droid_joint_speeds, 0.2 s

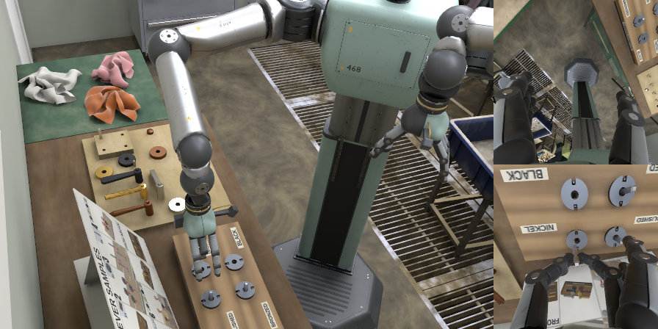R joints 86 49 -105 90 -68 -3 93, 560 -306 119, 6 5 -100, 79 61 8, 2, tips 0 -11 145, 23 78 145, 0 9 146, -23 79 145. L joints 129 33 -96 125 -84 35 -87, 395 117 427, 0 0 -100, 0 -100 0, 126, tips 0 76 145, 23 -74 147, 0 -74 147, -23 -74 147. Torso joints 879. Base. Camera 1307 -10 1160, -71 -18 -68, -31 95 6

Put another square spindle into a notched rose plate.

[-0.09, -0.14, 0.00, -0.16, 0.07, -0.02, -0.02, 1.00, 0.000, 0.000, 0.000, 0.000, 0.000, 0.000, 0.000, 0.000, 0.000, 0.000, 0.000, 0.000, 0.00, 0.00, 0.00, 0.01, 0.00, 0.00, 0.00, 0.00, 0.000, 0.000, 0.000, 0.000, 0.000, 0.000, 0.000, 0.000, 0.000, 0.000, 0.000, 0.000, 0.000, 0.000, 0.000, 0.00]
